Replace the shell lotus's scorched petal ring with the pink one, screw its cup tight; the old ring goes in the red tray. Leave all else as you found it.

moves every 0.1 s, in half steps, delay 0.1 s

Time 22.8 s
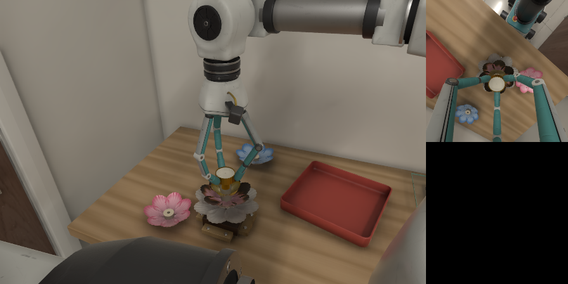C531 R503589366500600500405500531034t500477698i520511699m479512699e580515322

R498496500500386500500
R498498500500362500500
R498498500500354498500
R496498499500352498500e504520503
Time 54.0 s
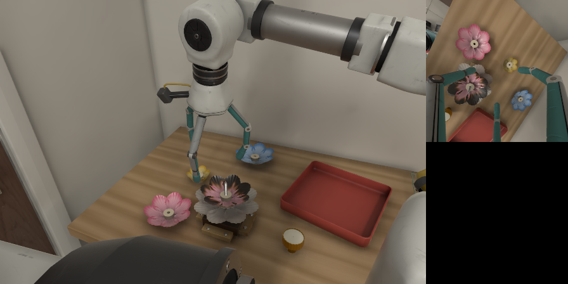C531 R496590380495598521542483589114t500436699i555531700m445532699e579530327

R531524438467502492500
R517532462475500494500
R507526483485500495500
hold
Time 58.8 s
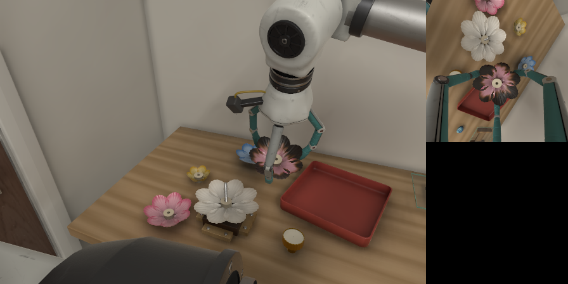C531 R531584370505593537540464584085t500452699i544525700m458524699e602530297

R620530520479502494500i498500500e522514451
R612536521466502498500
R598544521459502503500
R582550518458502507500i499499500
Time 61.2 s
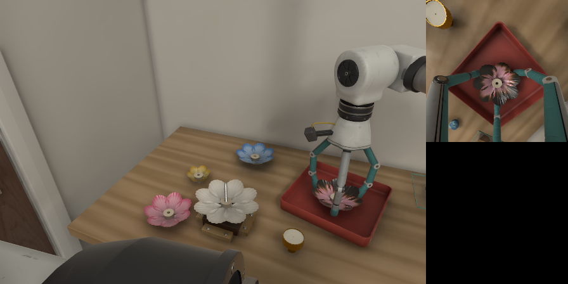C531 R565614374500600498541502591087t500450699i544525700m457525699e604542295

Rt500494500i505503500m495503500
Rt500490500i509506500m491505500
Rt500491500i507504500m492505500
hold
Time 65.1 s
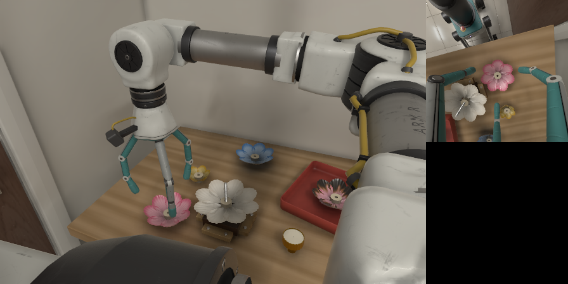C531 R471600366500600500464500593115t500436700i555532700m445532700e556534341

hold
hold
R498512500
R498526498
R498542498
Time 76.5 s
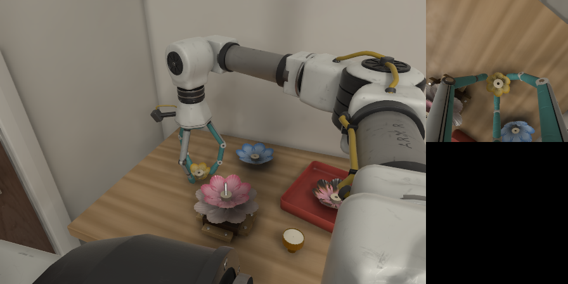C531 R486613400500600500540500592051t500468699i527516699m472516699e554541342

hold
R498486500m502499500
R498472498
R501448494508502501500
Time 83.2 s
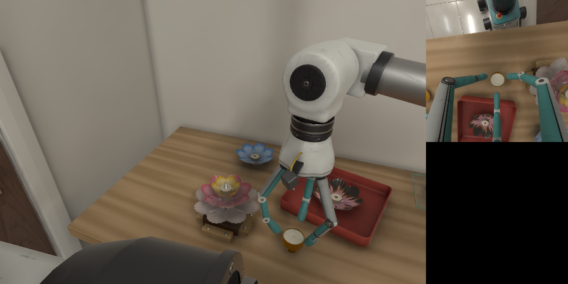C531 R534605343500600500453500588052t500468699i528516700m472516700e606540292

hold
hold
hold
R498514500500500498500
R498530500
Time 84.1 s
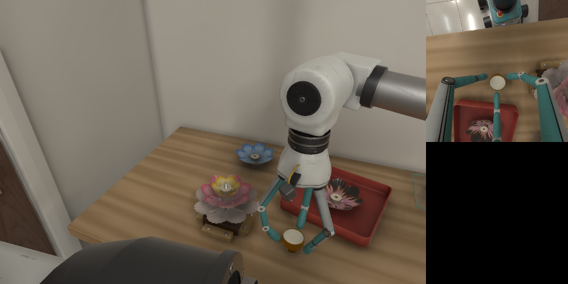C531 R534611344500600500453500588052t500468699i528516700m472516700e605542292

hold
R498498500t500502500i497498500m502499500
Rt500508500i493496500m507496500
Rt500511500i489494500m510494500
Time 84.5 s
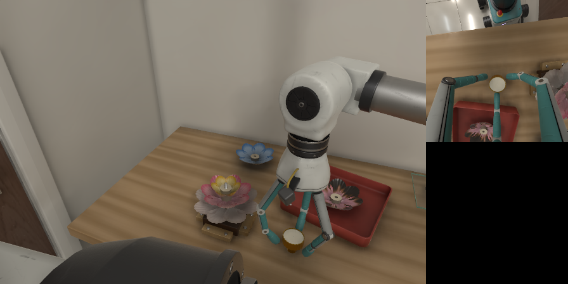C531 R534612344500600500453500588049t500469699i526515700m473515700e605543292

Rt500501500i498499500m502499500
Rt500504498i492495497m508496497
Rt500513496i482490493m518490493
Rt500521493i472484489m527485489
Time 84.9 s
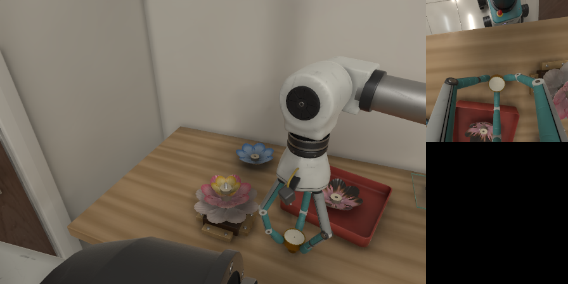C531 R534612344500600500453500588036t500475698i521512699m479512699e605543292

hold
hold
Rm527485490
Rt500517495
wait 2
R498486498
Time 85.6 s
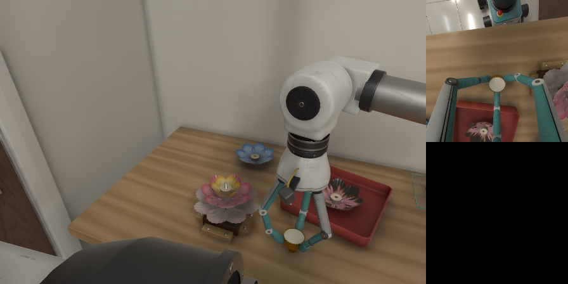C531 R534612344500600500453500588033t500477698i520512699m479512699e605543292

R496472497502500498500
R494450499511498498500e506474489
R490432498519496497500e507464483
R479416505529492495500
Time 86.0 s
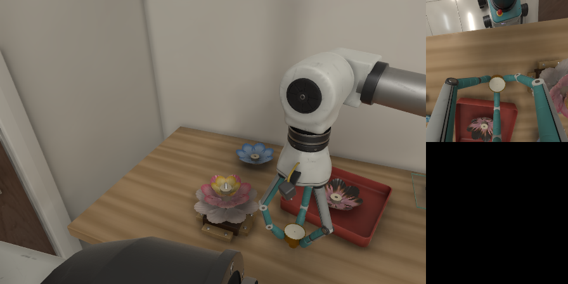C531 R534607344501600503452498588033t500477698i520512699m479512699e606541292

R468406511536488494500
R447408524533486495500
R431414539527484498500
R416428553512484500500i473486489m527486490
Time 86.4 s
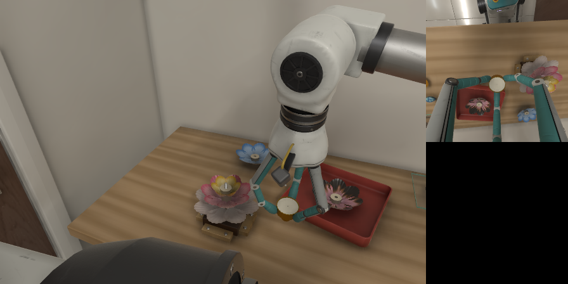C531 R529593347503598521447484583033t500477698i520511699m479512699e605534292

R406440563498482502500
R403454567484484501500e425474609
R405466567471486501500e415478609
R415480561467488501500
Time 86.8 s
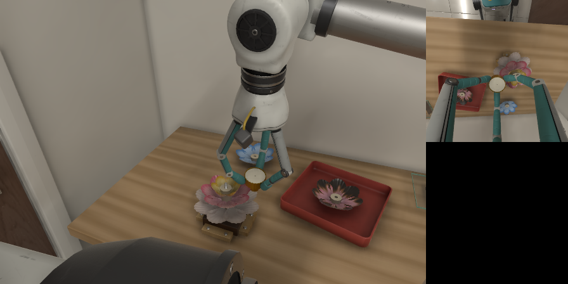C531 R515584358501598519439485578033t500478698i520512699m479512699e596529308

R426494552470490499500
R447510536476492498500
R468520521
R486518508492498499500
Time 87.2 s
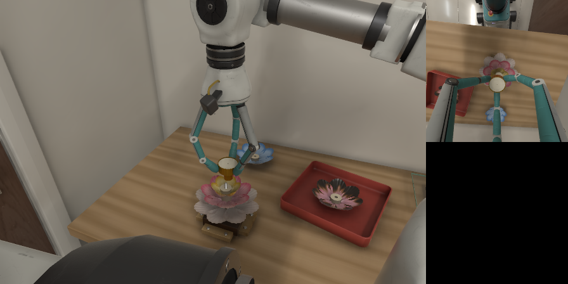C531 R504583365500600502435499576033t500478698i520512699m479512699e582527323

R496510501
R498502500500500500500
hold
hold
hold
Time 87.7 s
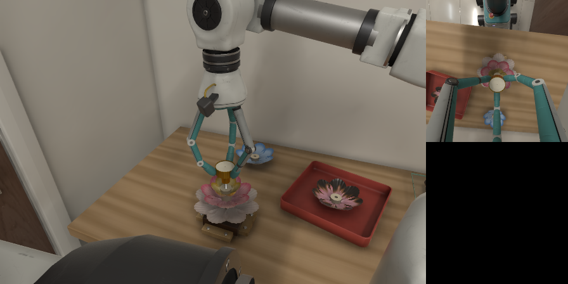C531 R503586366501600500435500576033t500478698i520512699m479512699e580528325

R496498497
R496502497
R496504497
R496508499
R496508499
R496510499i472486489m528487489
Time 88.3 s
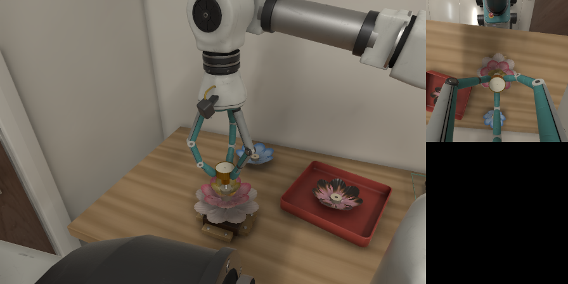C531 R503586365501600500435500576033t500478698i520512699m479512699e580529325

R496510497
R496510497
hold
R498502500
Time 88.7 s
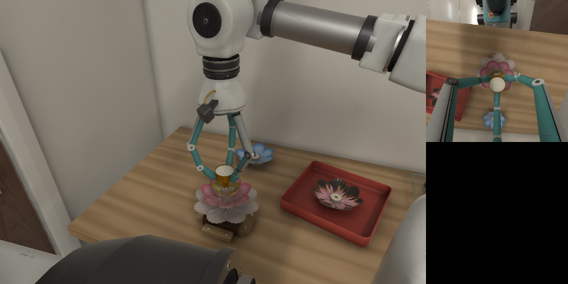C531 R503588365501600500435500576033t500478698i520512699m479512698e580530325

R498500500
hold
hold
R496498499500544500500
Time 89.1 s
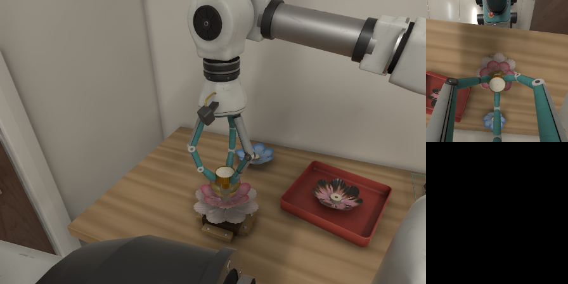C531 R503589366500600500435500576033t500478698i520512699m479512698e580530325

R496498499500590500500
R496498499500628500500e505488495
R496498499500642500500
R498498500500646500500
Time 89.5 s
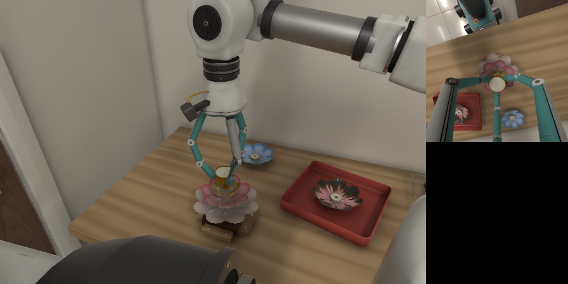C531 R503589366500600500476500597033t500478698i520512699m480512698e580530325

R498498500500648500500
R498498500500648500500i471487489
R498498500502648500500e505486493
R498498500502648500500
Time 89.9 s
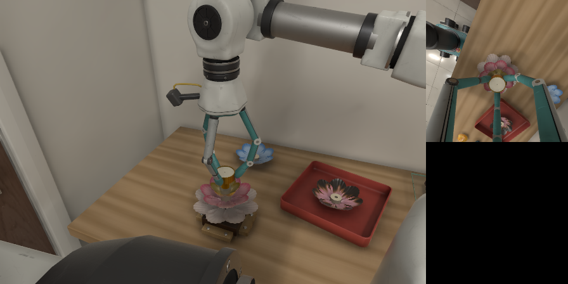C531 R503589366500600500554500584033t500478698i520512699m480512698e580528325

R498498500500648500500
R498498500500648500500
R498498500500648500500
R498498498500646500500e505486493
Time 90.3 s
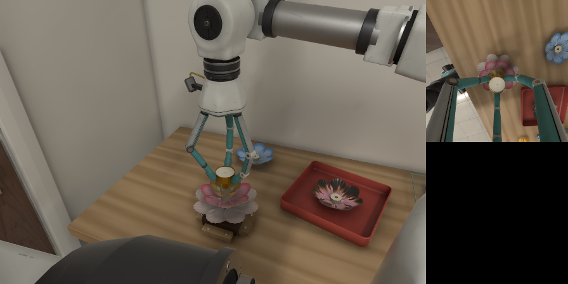C531 R503589366500600500598500517033t500478698i520512699m480512698e580525324

R498498498500646500500
R498498498500648500500
R498498498500648500500i471488489
R498498498500648500500e503482492
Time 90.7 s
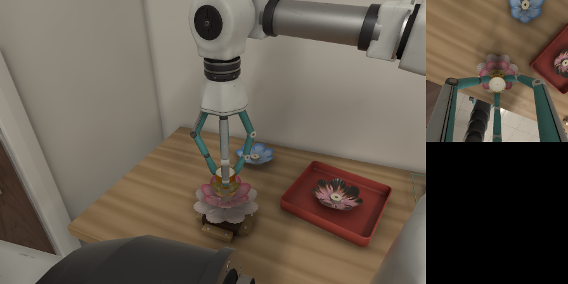C531 R503589366500600500580500440033t500478698i520512699m480512698e581523324

R498498498500648500500
R498498498500648500500
R498498498500648500500
R498498498500648500500e503482492
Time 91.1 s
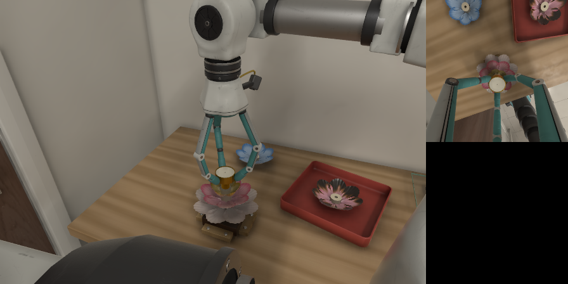C531 R503589366500600500511500401034t500478698i520512699m480512698e581520323

R496498497500648500500
R497498495500648500500
R497498495500648500500
R496498497500646500500e502476490
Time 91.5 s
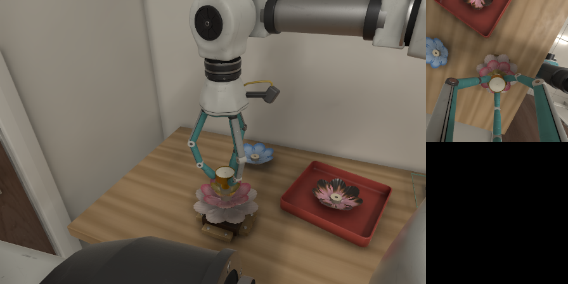C531 R503589366500600500435500424034t500478698i520512699m480512698e580516322

R496498497500646500500
R496498497500648500500
R496498497500640500500
R496498497500602500500
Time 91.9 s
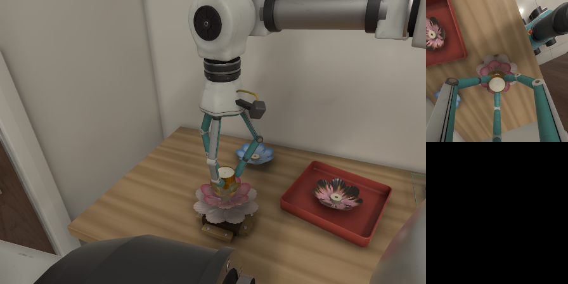C531 R503589366500600500400500496034t500478698i520512699m480512698e580512321

R496498499500558500500
hold
Rt500516496i470488489
hold
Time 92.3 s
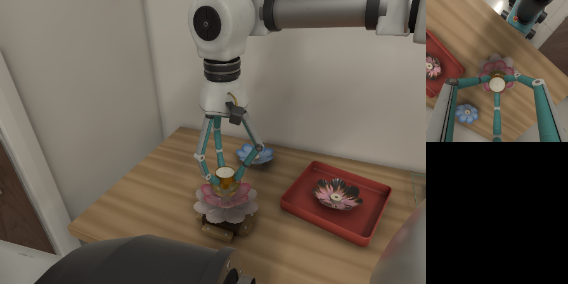C531 R503589366500600500405500530034t500478698i520512699m480512699e579510321

hold
Rt500508498i485494496m514493496
Rt500500499i500500501m501500500
Rt500499500i501500500m499501500
Rt500499500i501501500m499501500
Rt500499500i501501499m499501500
Rt500498500i501501500m499501500
Ri501501500
hold
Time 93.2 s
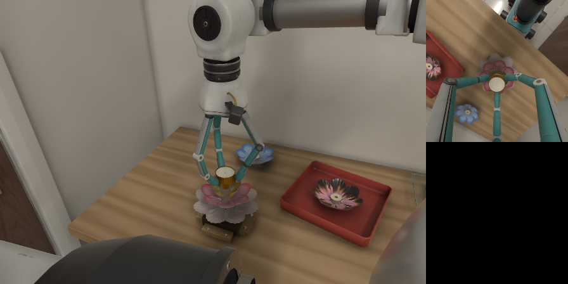C531 R503589366500600500405500530040t500474698i522514699m477514699e579510321

R498498498500476500500t500499501i503501500m499501500
R498498498500432500500t500498501m498501500
R500498498500392500500t500498501
R500498500500366500500e508522501
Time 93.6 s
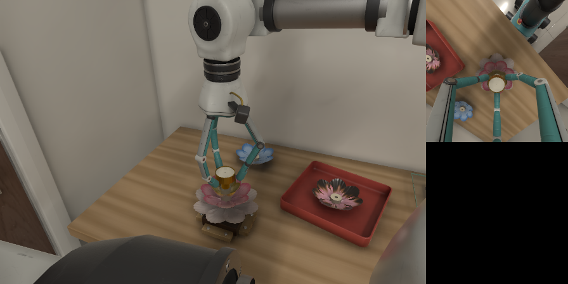C531 R503589365500600500401500511045t500472699i525515699m475515699e579511321

R500498500500358500500t500499500
R498498500500354500500t500499500
R498496500500352500500
R498498500500352498500
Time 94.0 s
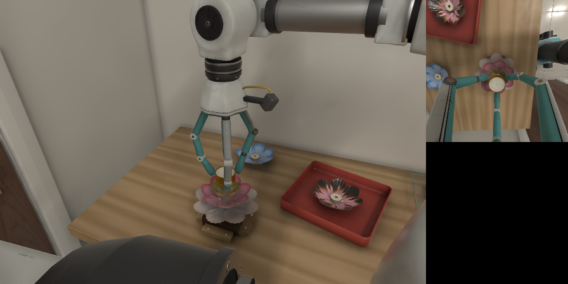C531 R503589366500600500422500438046t500470699i525515699m474515699e580515322

R498498502502352498500e504518503
R496498501502352500500
R496498499500352500500
R496498499500354500500
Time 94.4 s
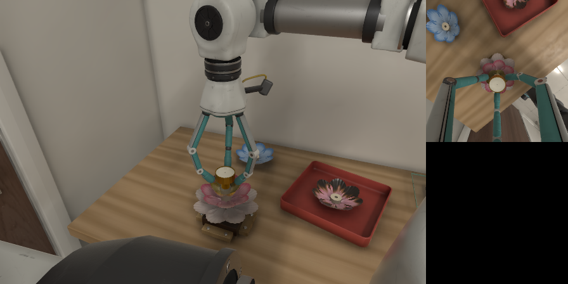C531 R503589366500600500492500400046t500470699i525515699m474515699e581518323

R498498500500354500500
R496498499500354500500
R496498499500352498500e502514502
R496496499502352500500
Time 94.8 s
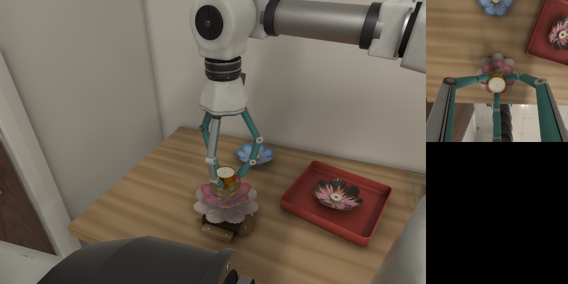C531 R503589366500600500567500426046t500470699i525515699m474515699e581522323

R496498497500352500500
R496498497500352500500
R498498498500352500500
R496498497502352500500
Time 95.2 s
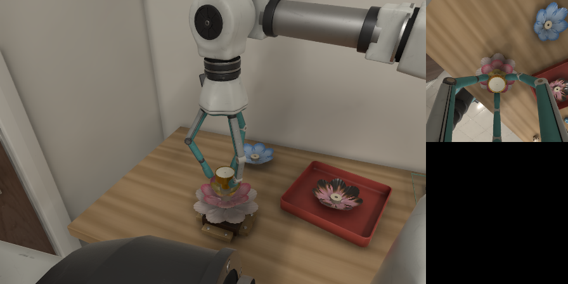C531 R503589366500600500600500499046t500470699i525515699m474515699e581524324

R496498497500352500500e502512500
R496498497500354498500
R496498497500354498500
R496498497500354500500
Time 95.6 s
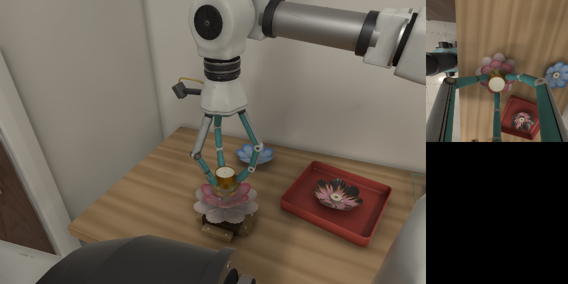C531 R503589366500600500569500572046t500470699i525515699m474515699e580526325

R498498498500352500500
R500498498500352500500
R498496498500352500500e504512499
R498496498500352500500
